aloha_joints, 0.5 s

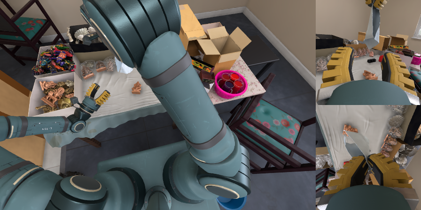R joints -54 52 -40 85 -1 46 102, 614 37 326, 30 -12 -95, 93 24 26, 0. L joints 52 63 23 119 89 69 -12, 514 159 190, 64 -73 24, -75 -66 0, 50. Torso joints 101. Camera 72 -15 759, 45 -11 -88, -24 -97 0
[0.900, 1.095, 0.401, 2.071, 1.552, 1.196, -0.215, 0.58, -0.938, 0.907, -0.706, 1.485, -0.022, 0.810, 1.776, 0.00, 0.101]

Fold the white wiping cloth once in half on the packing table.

[0.861, 1.185, 0.440, 1.994, 1.550, 1.236, -0.220, 0.46, -0.788, 0.935, -0.607, 1.303, 0.106, 1.087, 1.745, 0.00, 0.101]
